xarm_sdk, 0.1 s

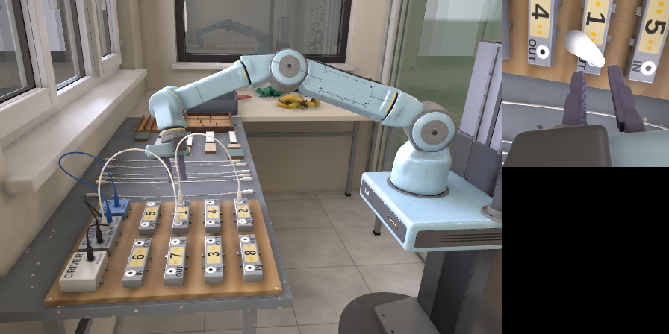R 720 22 99, -16 49 -85, 95 33 1, 22. Camera 641 968 500, -10 -92 -37, -99 10 2
arm.set_servo_cartesian([720.0, 22.2, 98.8, 179.4, -31.2, 109.3])
arm.set_gripper_position(254)

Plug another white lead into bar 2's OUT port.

arm.set_servo_cartesian([714.3, 16.0, 132.3, 180.0, -27.6, 105.2])
arm.set_gripper_position(260)
